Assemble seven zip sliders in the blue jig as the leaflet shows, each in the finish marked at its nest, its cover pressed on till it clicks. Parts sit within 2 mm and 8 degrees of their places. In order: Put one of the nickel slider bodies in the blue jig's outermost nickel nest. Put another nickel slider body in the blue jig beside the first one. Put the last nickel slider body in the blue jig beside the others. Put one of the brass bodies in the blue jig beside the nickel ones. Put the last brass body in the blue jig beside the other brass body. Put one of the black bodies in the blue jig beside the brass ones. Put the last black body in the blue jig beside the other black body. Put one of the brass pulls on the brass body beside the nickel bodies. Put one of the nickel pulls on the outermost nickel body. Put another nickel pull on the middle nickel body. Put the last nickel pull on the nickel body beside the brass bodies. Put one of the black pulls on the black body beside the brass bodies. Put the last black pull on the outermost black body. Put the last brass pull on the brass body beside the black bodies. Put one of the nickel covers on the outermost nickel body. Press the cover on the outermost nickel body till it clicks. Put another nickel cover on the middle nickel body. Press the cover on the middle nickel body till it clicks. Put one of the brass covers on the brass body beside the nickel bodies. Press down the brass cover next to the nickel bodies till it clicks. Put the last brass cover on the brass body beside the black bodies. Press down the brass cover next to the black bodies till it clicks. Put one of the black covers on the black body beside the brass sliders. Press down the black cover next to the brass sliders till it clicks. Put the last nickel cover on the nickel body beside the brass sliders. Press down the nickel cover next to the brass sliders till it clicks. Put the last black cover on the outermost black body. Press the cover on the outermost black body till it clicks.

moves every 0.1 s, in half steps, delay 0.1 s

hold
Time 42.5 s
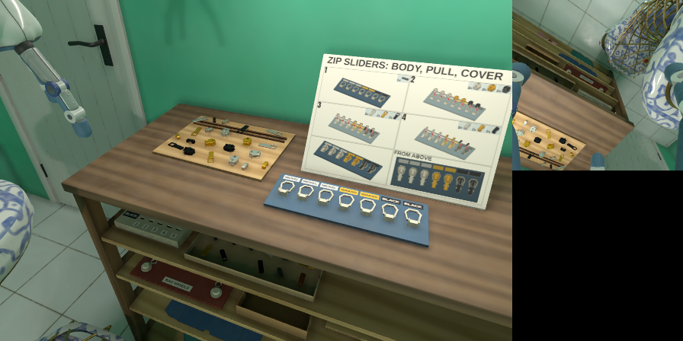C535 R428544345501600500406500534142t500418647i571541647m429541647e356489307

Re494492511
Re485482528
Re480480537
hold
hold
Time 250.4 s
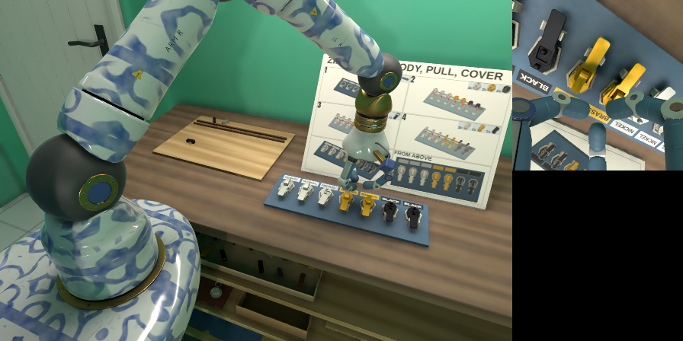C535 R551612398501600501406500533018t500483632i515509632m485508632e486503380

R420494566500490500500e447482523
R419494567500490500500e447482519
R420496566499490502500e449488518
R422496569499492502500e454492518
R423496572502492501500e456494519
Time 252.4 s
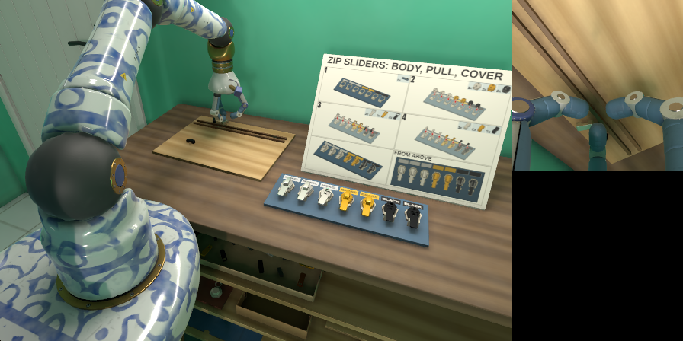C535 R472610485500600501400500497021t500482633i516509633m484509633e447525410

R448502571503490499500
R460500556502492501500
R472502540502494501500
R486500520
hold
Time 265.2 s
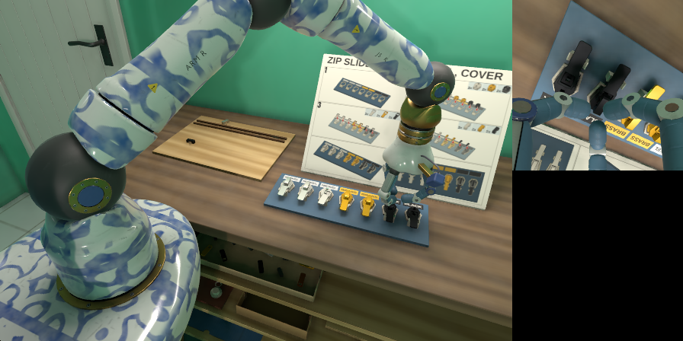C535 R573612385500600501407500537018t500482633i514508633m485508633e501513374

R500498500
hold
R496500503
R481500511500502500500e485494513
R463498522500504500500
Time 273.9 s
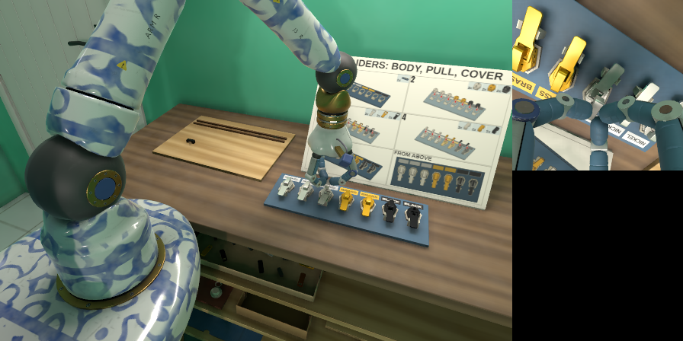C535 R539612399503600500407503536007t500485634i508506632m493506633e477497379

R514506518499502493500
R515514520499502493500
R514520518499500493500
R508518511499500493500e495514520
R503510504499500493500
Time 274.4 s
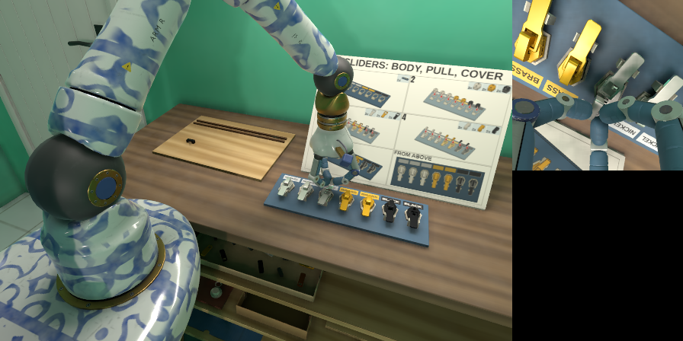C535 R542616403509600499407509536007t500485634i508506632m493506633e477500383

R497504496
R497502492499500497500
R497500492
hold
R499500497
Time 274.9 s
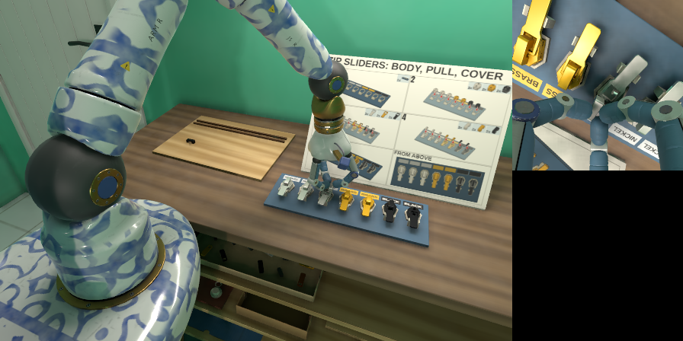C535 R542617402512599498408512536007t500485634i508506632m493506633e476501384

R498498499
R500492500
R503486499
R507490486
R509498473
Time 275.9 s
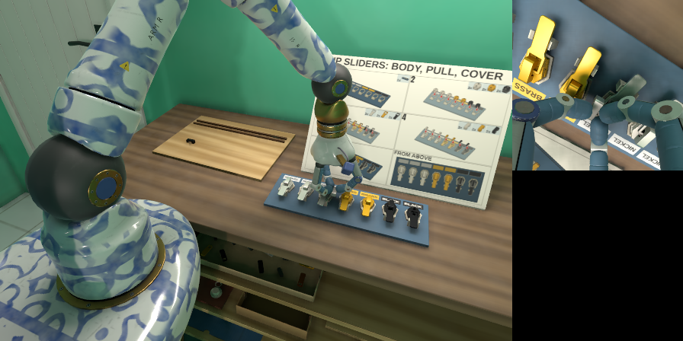C535 R542617398512599498408512536007t500485634i508506632m493506633e477499382

R494498504
hold
hold
R501494498
R498486499
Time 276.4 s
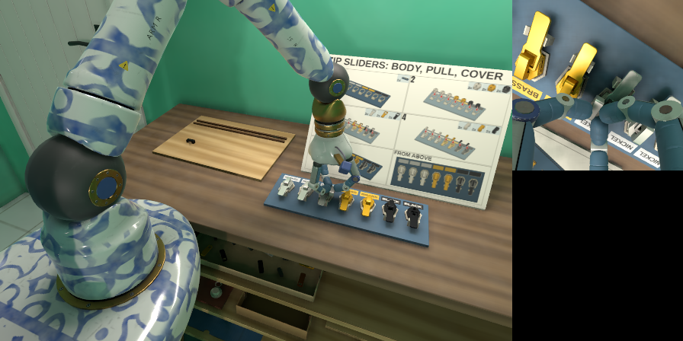C535 R541616398512599498408512536007t500485634i508506632m493506633e476499382

R487480505
R478478509
R484486506
hold
hold
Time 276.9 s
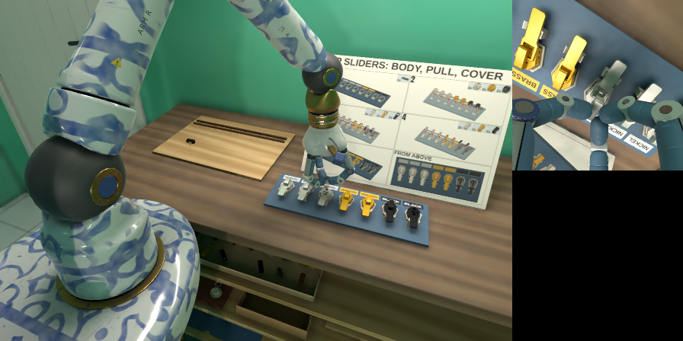C535 R538612399512599498408512536007t500485634i508506632m493506633e472496381

R499508502
R499516502
R502516501
R502514501
R500512500
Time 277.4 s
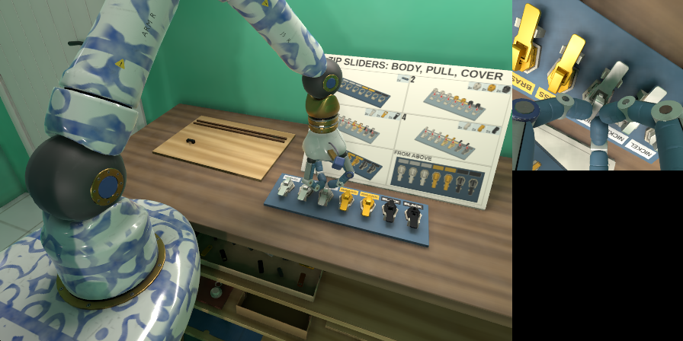C535 R538616400512599498408512536007t500485634i508506632m493506633e474498382

R500508500
R500504500501500498500
hold
Rt500502498i501499500m499498499
Rt500500499i504501501m496501500
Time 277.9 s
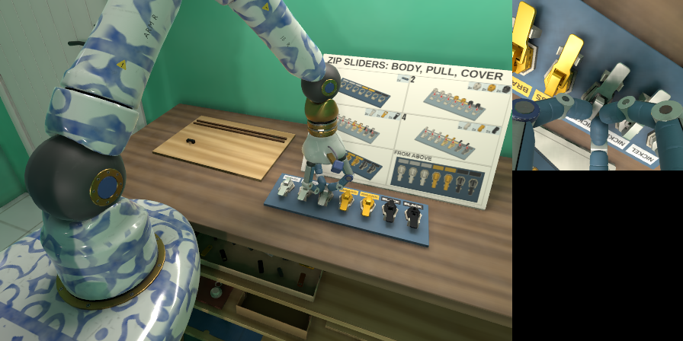C535 R538617400513599498408512536007t500485633i508506632m493506632e474498382

Rt500498499i506502501m493502500
Ri506502501m493502501
Rt500498500
Rm498501500
hold
hold
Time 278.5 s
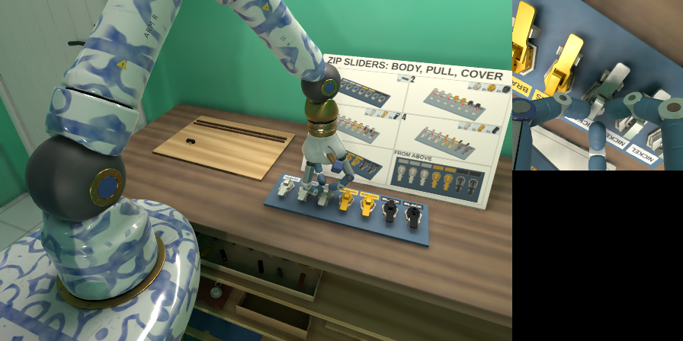C535 R538617400513599498408512536018t500483633i515508633m485508633e474498382

hold
R500488500
R501480498499502502500t500503500i497498500m502499500
R508486493502502514500t500505500i495497500m504498500e519504493
R516496490506502525500t500505500m504498500
R515502492505500518500t500505500i495497500m504498500
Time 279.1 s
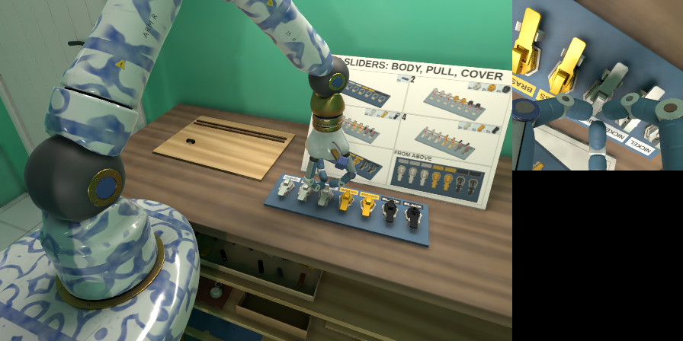C535 R540614399503600500407503538010t500487633i511506633m488507633e478499380

R506504496t500504500i495497500m504497500
R498506499t500505500i495497500m504497500
R500510500t500505500i495497500m505497500
R500516500t500505500m505498500
R500518500t500502498i497498497m503499498
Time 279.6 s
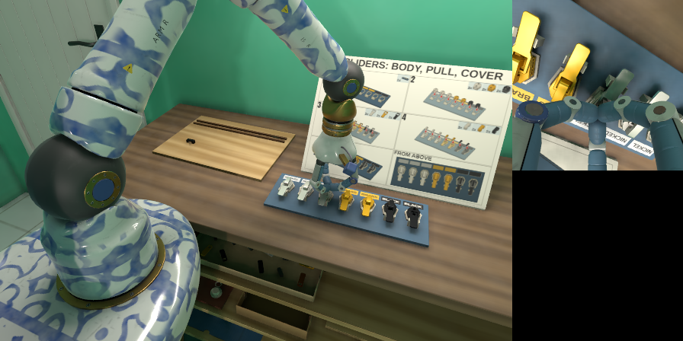C535 R540616398500600501407500537000t500493633i506504634m493504634e481500380

R500520500t500503498i495497497m504498497
R500520500
hold
R499516502
R501502503
R502488501
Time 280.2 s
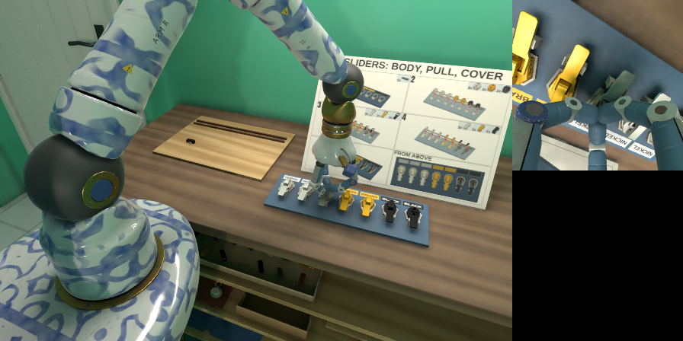C535 R540616398500600501407500537000t500493632i506504633m492504632e481500380

R500482500t500498500i499500499m501500499
R498480499t500491500i507504499m495503499
R500486500t500487501i511506499m491505500
R502490501t500490500i510506500
Ri506503500m494504500
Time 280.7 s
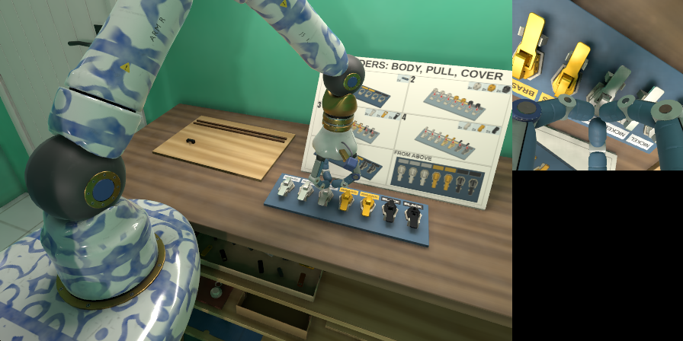C535 R540613398500600501407500537011t500485633i511507632m489506632e479499379

Rm497502500
hold
hold
R483500512502512501500
R464498525502522501500
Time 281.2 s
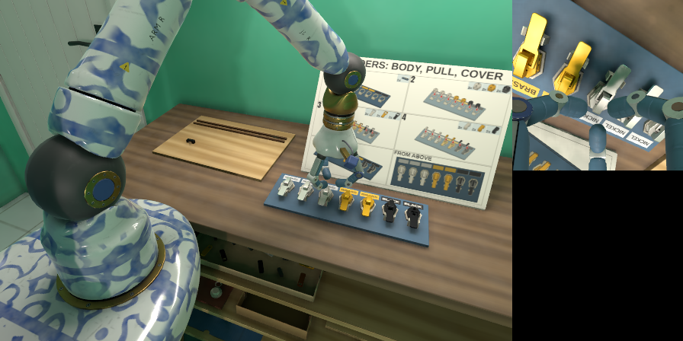C535 R540612398500600501408500539024t500480633i517510633m483510633e479498379

R446498538500530500500e456494523
R432500549500536500500
R421500558500540500500
R418498560500540500500
R415498561500538500500
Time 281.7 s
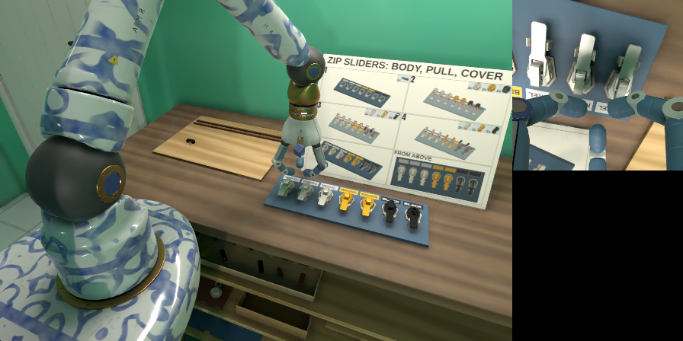C535 R520612413501600501428500569024t500480633i517510633m483510633e463496385

R415498561501540503500e437502521
R417498562501540503500
R415500561500538500500
R415498561500540500500
R417498562502540501500
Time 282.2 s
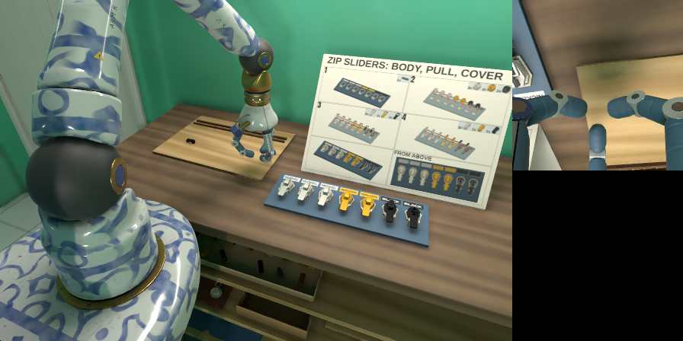C535 R498611428501600501455500589024t500480633i517510633m483510633e449496389

R416500564502538501500e439516517
R415498561502540501500e437520516
R417498562502540501500e440522513
R417498562501540503500e445524513
R417500562501540503500e447528514
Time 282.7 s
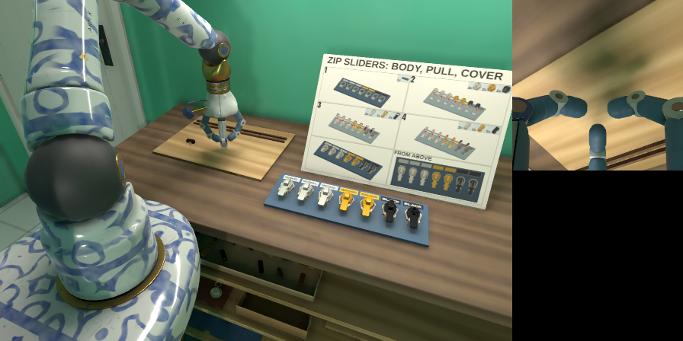C535 R472611447501600501496499600024t500480633i517510633m483510633e428503394

R417500562502538501500
R421500558502538501500
R432502549502538501500
R448506539502534501500
R462506528502526501500
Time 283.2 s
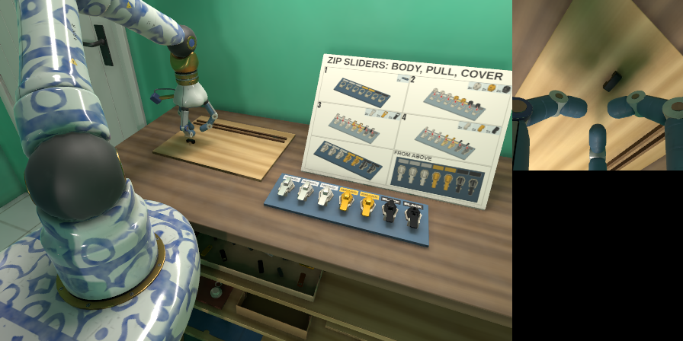C535 R451612462501600501532499595024t500480633i517510633m483510633e417511397

R481502515
R496500505502504501500
hold
hold
R500512500499500502500
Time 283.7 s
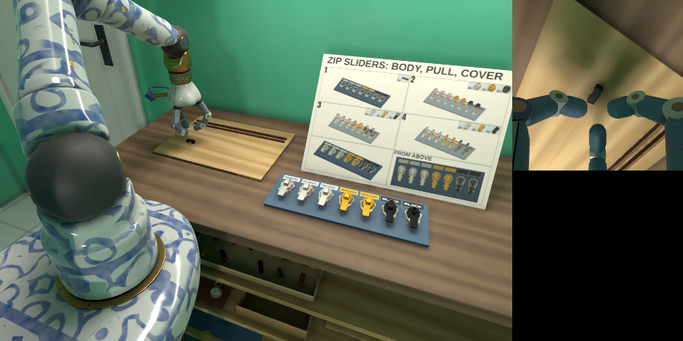C535 R449612464501600502538498593024t500480633i517510633m483510633e415513398

R500524500
R502530501
R502530501e497520512
R500524500
R500514500
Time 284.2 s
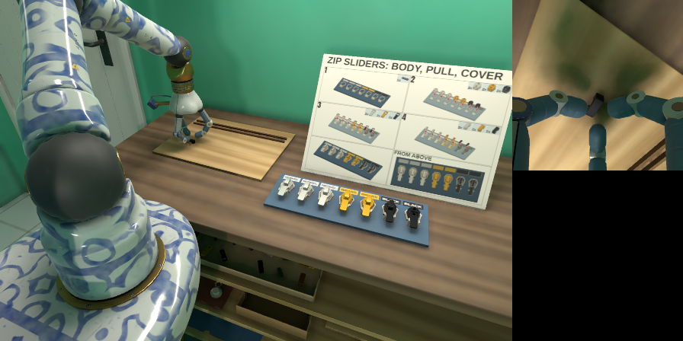C535 R449619464500600501538499593024t500480633i517510633m483510633e416516400

R501506498
R500502500
hold
Rt500504500i498499500m502499500
Rt500506500i496498500m504497500
Rt500506500i496498500
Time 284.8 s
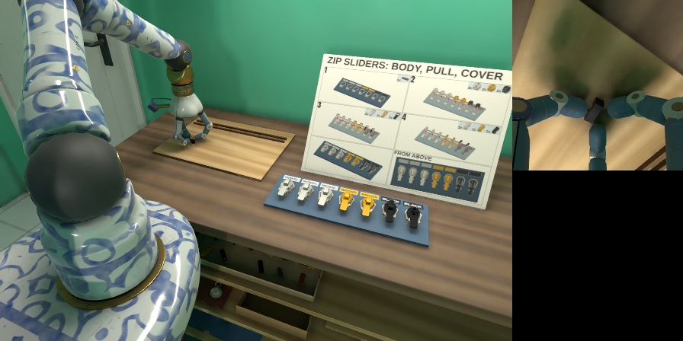C535 R449620464500600501538499593023t500481633i517510633m483510633e415517401

Rt500505500i496498500m504497500
Rt500504500i496497500m505498500
Rt500499500i496497500m501500500
Rt500499499i495496499m499500499
Ri495496499
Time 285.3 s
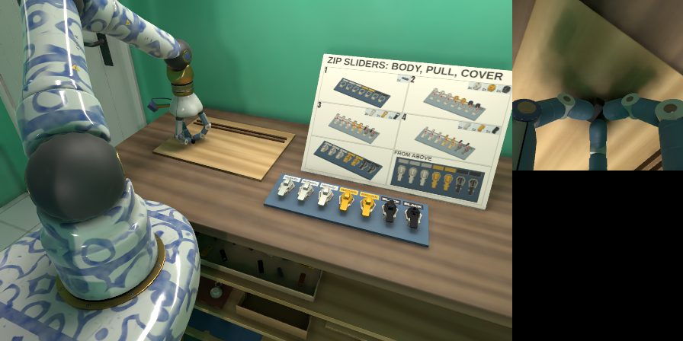C535 R449620464500600501538499593012t500486634i512508634m488508634e415517401

Rt500502499i499499498m502499499
Rt500504498i498498497m504498498
hold
Rt500503499m502498499
hold
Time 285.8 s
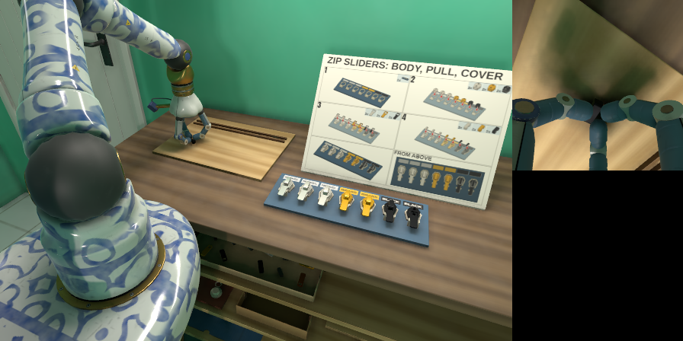C535 R449620464500600501538499593010t500486633i509507633m489507632e415517401

hold
R500490500
R503480499
R512466493499502502500i499497499m501497499
R526456484499508502500
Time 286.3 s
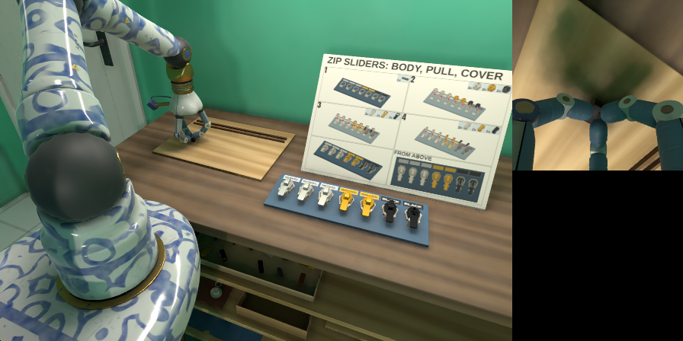C535 R449618464500600501538499593010t500486633i509507632m490507632e416516400

R552466465500516500500
R577480451500524500500e522476491
R588490447500528500500
R589496445500530500500
R588498442499530502500
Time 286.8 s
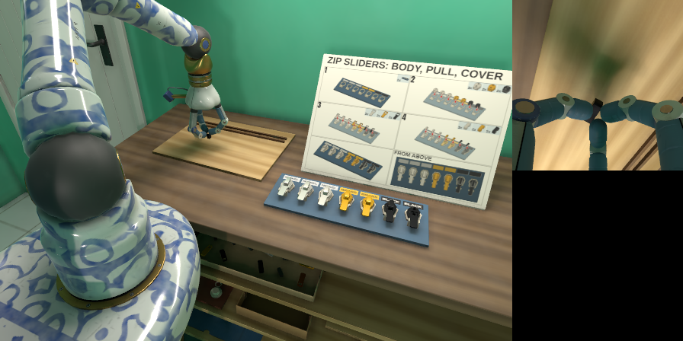C535 R468611453500600502556499583009t500486633i509507633m490507632e424507397

R590500443499530502500e538494505
R589500445498530499500
R587500444498530499500
R587498444500528500500
R589498445500528500500
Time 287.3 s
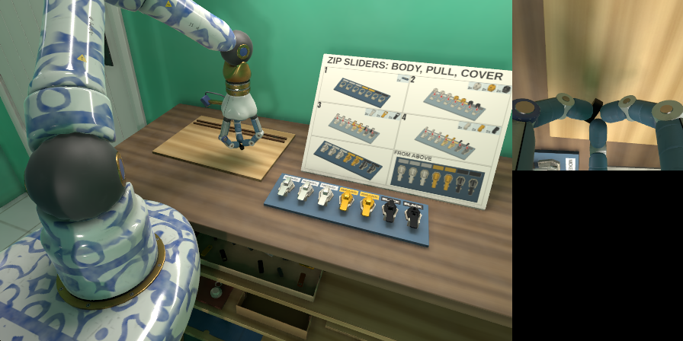C535 R493611437499600502577500563009t500486633i509507633m490507632e436506398

R589500445500530500500e550508511
R589500445500530500500e550512511
R587500444500530500500e556512507
R590500443500530500500e560514504
R589498445500528500500e563516504
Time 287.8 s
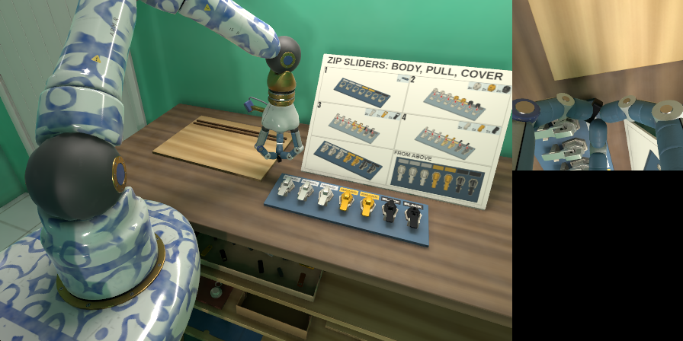C535 R518611422498600502592500539009t500486633i509507633m490507632e452509400

R587498444500528500500e565520503
R589500445500530500500
R589500445500530500500
R589500445500528500500
R589498445500528500500e572530488
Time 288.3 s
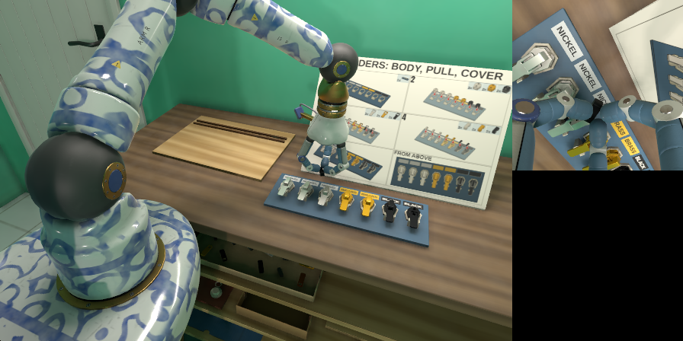C535 R543611406498600503599502512009t500486633i509507633m490507632e472515399

R589498445500530500500e571534486
R589500445500530500500e576534477
R590500443500528500500e576536470
R587500444501528498500e574538467
R582502449501530498500e569538462
